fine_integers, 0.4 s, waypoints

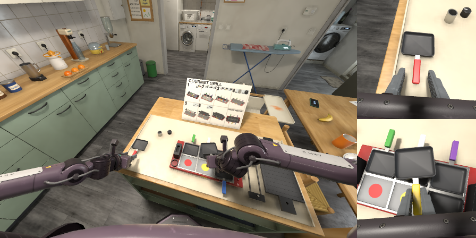R 405 -152 103, 48 6 -87, 10 -99 -1, 15. L 429 284 54, 63 -13 -77, -19 -98 0, 44. Base. Head 3 46. Camera 134 5 664, 69 4 -72, 5 -100 0
40496,-15169,10262,-29994,-1505,-7749,1489,42889,28417,5437,28755,-2801,10449,4389,0,0,0,516,8041

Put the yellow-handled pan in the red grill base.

35277,-12185,9931,-30494,1607,-7671,16,42889,28406,5411,28763,-2806,10436,4389,-3,-3,0,533,8040
